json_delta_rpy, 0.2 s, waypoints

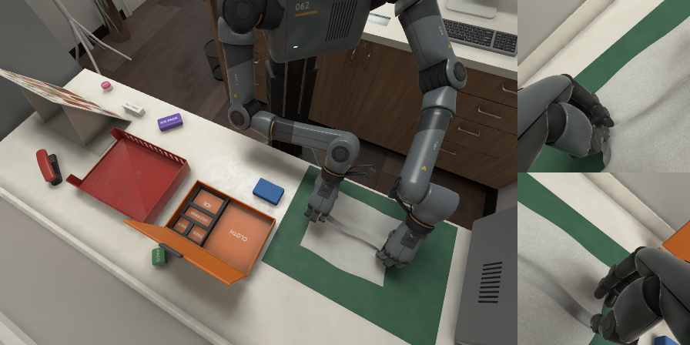R 549 -92 49, 2 1 -100, 74 -67 0, 19, tips 15 30 122, 25 66 126, 6 64 126, -14 62 121. L 699 53 23, 0 -1 -100, -74 68 -1, 0, tips 16 -52 119, 25 -60 124, 6 -59 124, -13 -55 121. Base. Camera 747 -298 800, -45 5 -89, 22 97 -5

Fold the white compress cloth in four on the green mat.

{"right": {"position": {"x": -5.4, "y": 7.7, "z": -0.2}, "rotation": {"roll": 0.0, "pitch": 0.1, "yaw": 0.0}, "grip": 0.42, "thumb": {"thumb_x": 1.0, "thumb_y": -14.0, "thumb_z": 0.0}, "index": {"index_x": 1.0, "index_y": 12.0, "index_z": -1.0}, "middle": {"middle_x": 0.0, "middle_y": 13.0, "middle_z": -1.0}, "ring": {"ring_x": -1.0, "ring_y": 11.0, "ring_z": 0.0}}, "left": {"position": {"x": 0.1, "y": 0.1, "z": -0.2}, "thumb": {"thumb_x": 5.3, "thumb_y": -21.6, "thumb_z": -13.0}, "index": {"index_x": -1.9, "index_y": 18.1, "index_z": -7.2}, "middle": {"middle_x": 0.0, "middle_y": 10.9, "middle_z": -5.1}, "ring": {"ring_x": -0.1, "ring_y": 0.0, "ring_z": 0.0}}}
